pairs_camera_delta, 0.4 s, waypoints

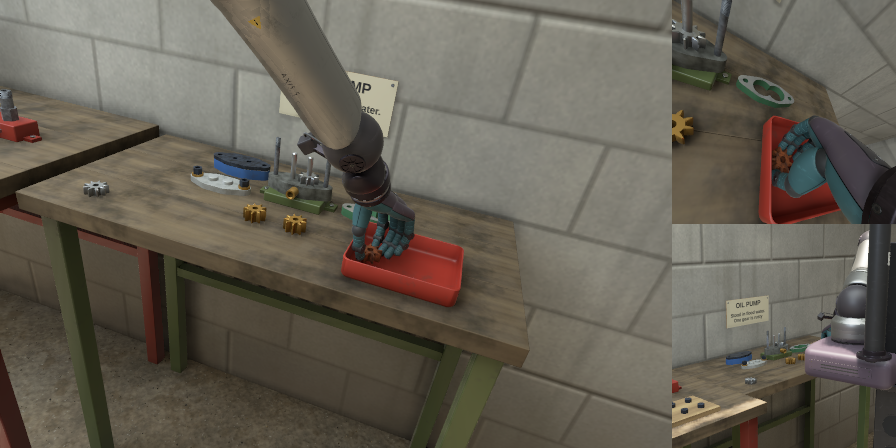R 56 42 718, -14 87 47, 67 -27 69, 30, tips 15 24 124, 20 69 125, 4 69 125, -12 64 122, -28 65 110. Base. Camera 389, 14 -87 -47

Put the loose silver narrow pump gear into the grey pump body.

position x=-2 y=-51 z=-25 rotation rx=+0.1 ry=-0.9 rz=-0.5 grip=+27 thumb thumb_x=+0 thumb_y=-14 thumb_z=+0 index index_x=+1 index_y=+13 index_z=+0 middle middle_x=+0 middle_y=+15 middle_z=+0 ring ring_x=+0 ring_y=+18 ring_z=-1 little little_x=+0 little_y=+19 little_z=-1 | base forward=+0 left=+0 turn_left=+0.0
